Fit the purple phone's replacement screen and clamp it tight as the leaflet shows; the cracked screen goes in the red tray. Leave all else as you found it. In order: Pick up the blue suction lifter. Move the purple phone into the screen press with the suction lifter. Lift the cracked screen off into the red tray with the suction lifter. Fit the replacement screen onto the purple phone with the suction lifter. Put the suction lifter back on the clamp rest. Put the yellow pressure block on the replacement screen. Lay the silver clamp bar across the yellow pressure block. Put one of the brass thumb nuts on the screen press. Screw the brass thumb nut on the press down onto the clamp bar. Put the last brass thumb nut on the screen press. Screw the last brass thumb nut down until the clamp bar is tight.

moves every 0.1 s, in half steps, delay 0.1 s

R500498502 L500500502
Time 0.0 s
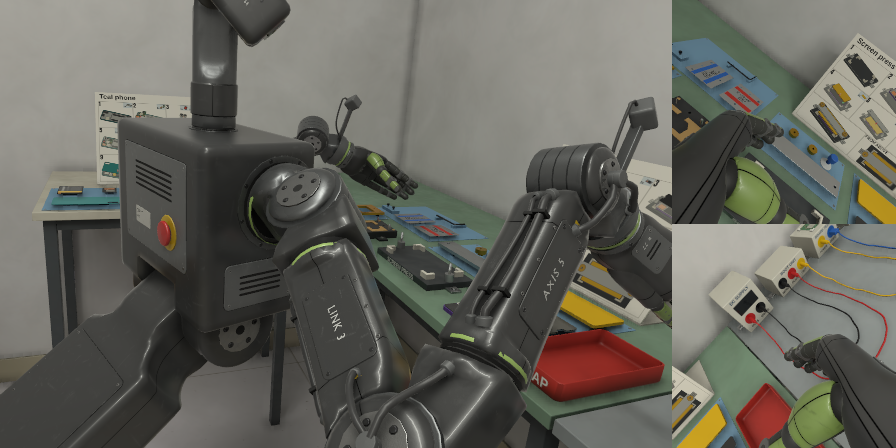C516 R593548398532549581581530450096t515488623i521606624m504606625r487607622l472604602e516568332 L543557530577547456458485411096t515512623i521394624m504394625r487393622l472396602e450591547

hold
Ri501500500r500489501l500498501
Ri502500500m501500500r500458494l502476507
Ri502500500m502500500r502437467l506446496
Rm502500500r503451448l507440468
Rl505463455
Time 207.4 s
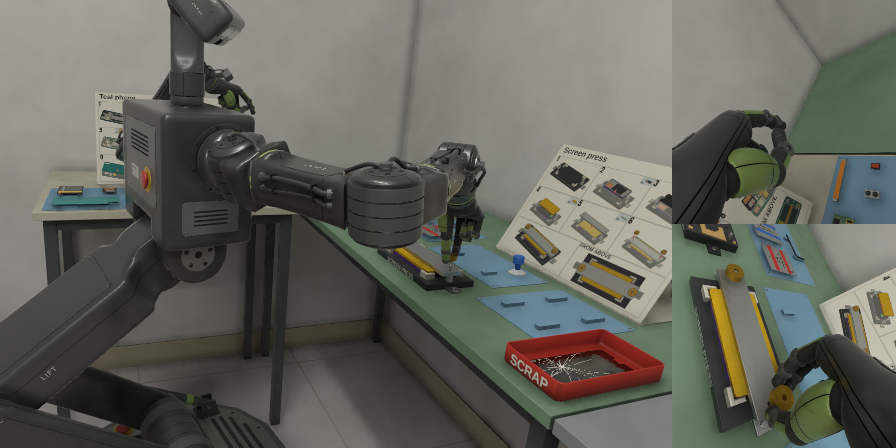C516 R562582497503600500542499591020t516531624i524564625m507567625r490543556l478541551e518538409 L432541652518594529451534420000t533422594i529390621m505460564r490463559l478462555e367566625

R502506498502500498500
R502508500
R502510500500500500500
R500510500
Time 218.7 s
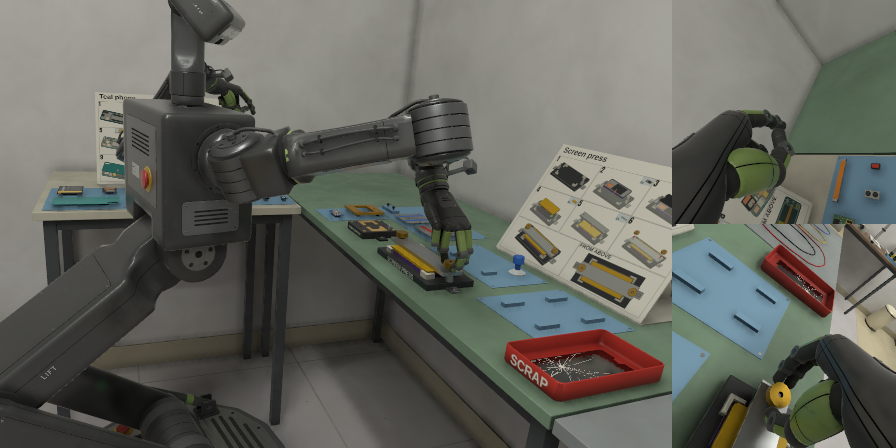C516 R563586498503600500551498414027t517528623i524568624m507572626r490543556l478542551e539519445 L432541652518594529450534420000t533422594i529390621m505460564r490463559l478462555e367566625

R500498500496388500500
R500500500496388500500i500497499
R500500500496388500500i500497499
R500500498496392500500i500497499
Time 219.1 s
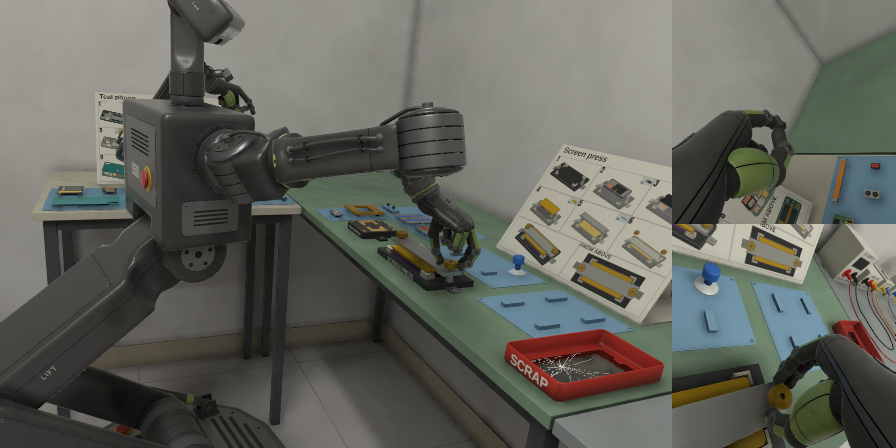C516 R563586498503600500598497480026t517528624i524566624m507572626r490543556l478542551e530525425 L432541652518594529450534420000t533422594i529390621m505460564r490463559l478462555e367566625

R500500498496396500500
R500500500496402500500
R502500500498410500500i500499500
R502500500498414502500
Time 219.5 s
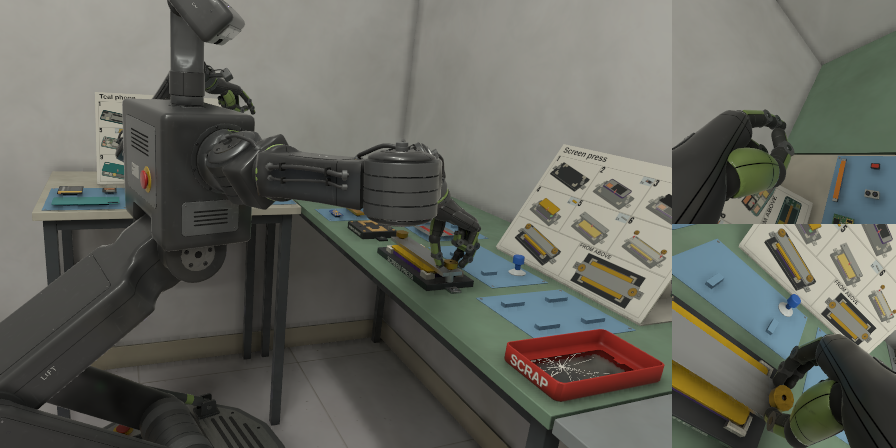C516 R563586498504600499585497552025t517528624i524565623m507572626r490543556l478542551e520536411 L432541652518594529451534420000t533422594i529390621m505460564r490463559l478462555e367566625

R502500498498416502500t500498500i500502501r500499501l500499501
R502500498498418502500t498497501i500505502m499498500r500498504l500499503
R502500500498418500500t498501500i500504502m499498499r500497509l501498508
R502500502498418500500t499506499i500500501m499496499r500499506l501499505
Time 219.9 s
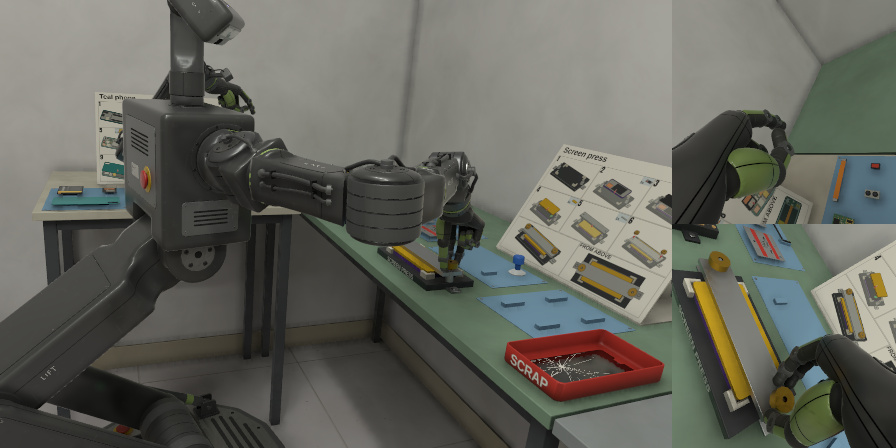C516 R563586498503600500540499592028t516526624i524568625m507571626r490541559l478541553e519537410 L432541652518594529451534420000t533422594i529390621m505460564r490463559l478462555e367566625

R500500502496414500500t499504500i500497500m500495500r500499506l501499505
R500498502496406500500t499499500i500496500
R500498502498402500500i500496500m500496500r500500502
R500500502500462500500t499503500i499500500m500499500
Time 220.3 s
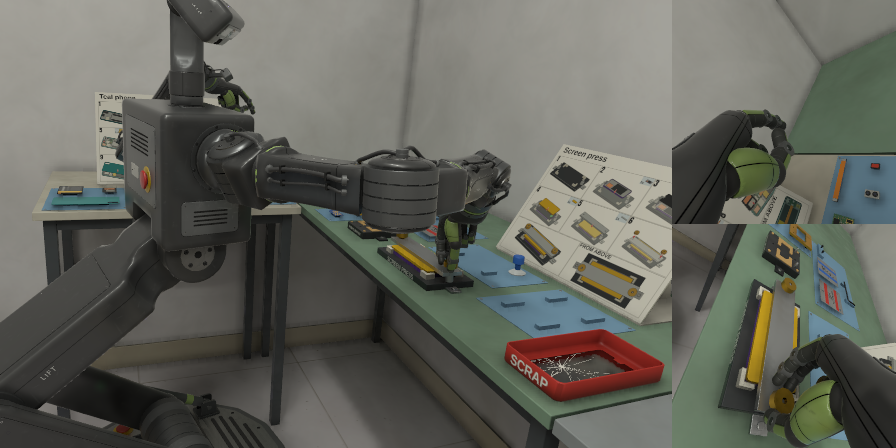C516 R563586498503600500477501597025t517525624i524565625m506566625r490540566l479539560e526533418 L432541652518594529451534420000t533422594i529390621m505460564r490463559l478462555e367566625

R502500502500546500500t500516496i499496498m500495497r500501498l500500498
R500498500502588500500t502531490i499489496m500489495r500500497
R498498500504590500500t504538484i498485494m499486493r500500497l501500497
R498498502504586500500t504534486i498487496m499486494r500500497
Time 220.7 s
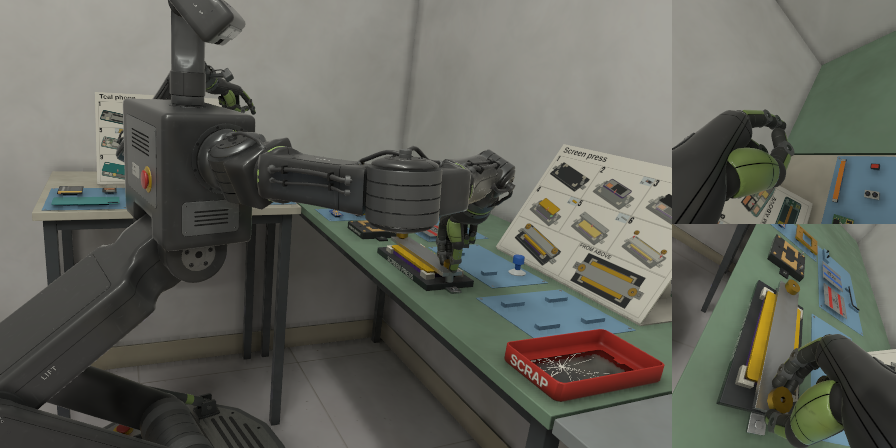C516 R563586497503600500505500600019t515528624i523562624m507564624r490540564l479539558e521536411 L432541652518594529450534420000t533422594i529390621m505460564r490463559l478462555e367566625

R500498504504586498500t504532487i498487496m499484494r500500497l501500497
R500498504504586498500t504530488m500485494r500500497
R500498502502586500500t503526490i499489496m500486494r500500497l500500498
R500496502504588500500t503523492i499491497m500489495r500500497l500500498
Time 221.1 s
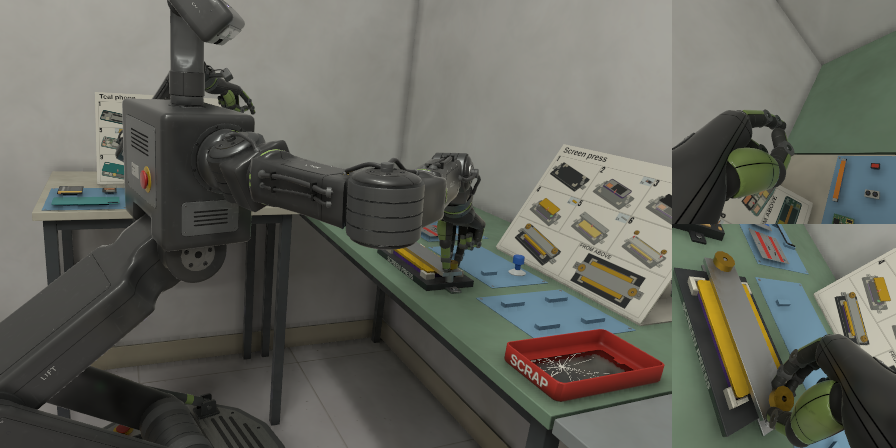C516 R563586498503600500563498578018t515530624i523562624m506565625r490540560l480539555e518538409 L432541652518594529451534420000t533422594i529390621m505460564r490463559l478462555e367566625

R500496502504588498500t503519494i499493498m500490496l500500498
R500496502504596498500t503517495i498494498m500491497r500501498l500501498
R500496502504608500500t503515496m499489496
R500498502504614500500t503514496l500501499e569460597
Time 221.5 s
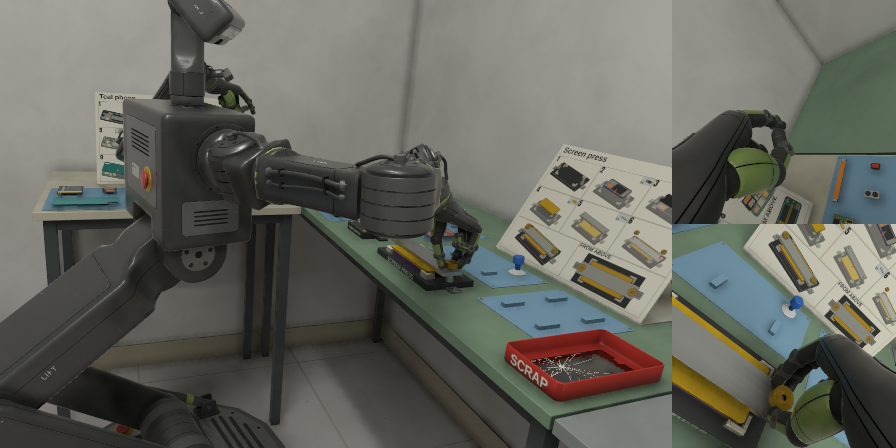C516 R563586498502600501598497521019t515530624i524563625m507566625r490541558l479540552e527534418 L432541652518594529451534420000t533422594i529390621m505460564r490463559l478462555e367566625

R498496500502614498500r499501499l500501499e563454603
R498496498502614498500t503516495i499491497m500488495
R496496500502614500500t502514496m500489496e543468604
R496496500502616500500t500507498i499496499m500495498e529454599
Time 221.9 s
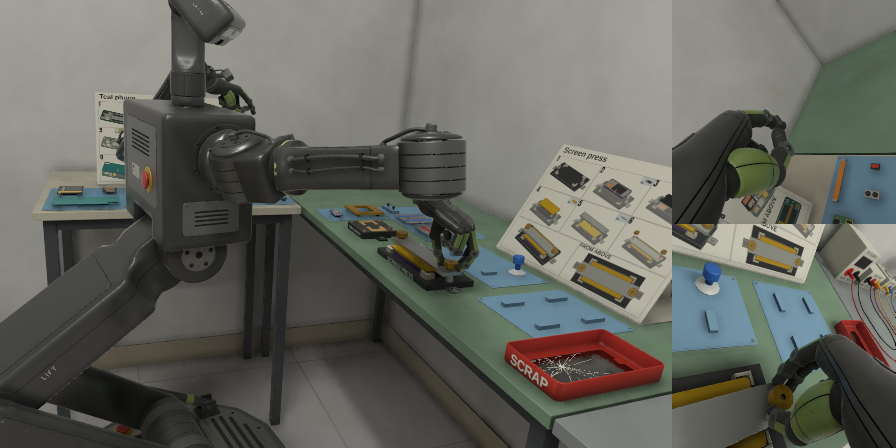C516 R564586498503600501581498442019t517530624i524564625m506566625r490542557l478541551e538526439 L432541652518594529450534420000t533422594i529390621m505460564r490463559l478462555e367566625

R496496500502612500500t499499500i499500500m500501500r501500500
R494496500500550500500t499497500i499502500m500503500
R496496498496460500500t499495500i500503500m500504500
R498496496496404500500t499494500i500503499m500504500r500498502l500499502
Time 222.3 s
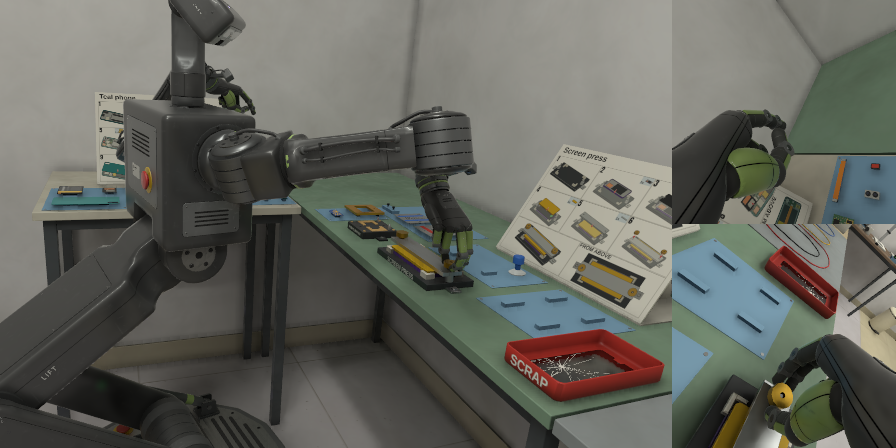C516 R563586498503600501543499410025t516528624i524568626m506569625r491542557l479541551e540523446 L432541653518594529450534420000t533422594i529390621m505460564r490463559l478462555e367566626

R500496498496388500500i500503499m500503500r499499506l500498505e470506417
R500498498496386498500t499497500i500503500m500501500l500499504
R500500500496386498500i500501501r500500504
R500500500494388500500m500499500r500500502l500500502
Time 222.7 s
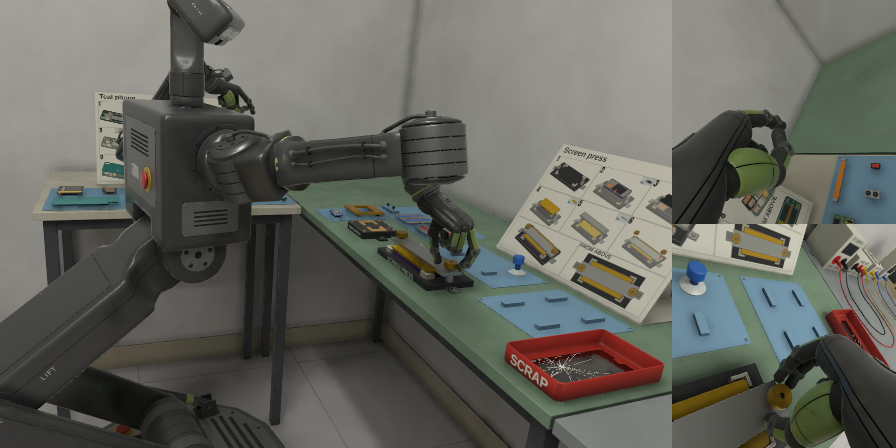C516 R563586498503600501595497470033t515523624i524572625m506572625r490540562l478539556e532527427 L432541652518594529451534420000t533422594i529390621m505460564r490463559l478462555e367566625

R502500498494390500500i500499500r500500502
R502500498496396500500r500500502
R502498498498406500500r500500502l501500502
R502500500498412500500r500500502
